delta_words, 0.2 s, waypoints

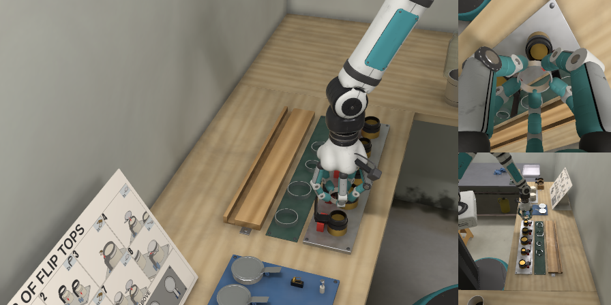R 205 925 1077, 0 100 1, -93 0 37, 38, tips 0 -27 146, 25 -8 146, 16 22 146, -16 22 146, -26 -8 146. Camera 1834, -2 60 80, 100 4 0

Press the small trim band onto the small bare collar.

R left 1 down 20 near 12 tipnear 1 close 14t500508497i489504495m492491495r508491495l510503496
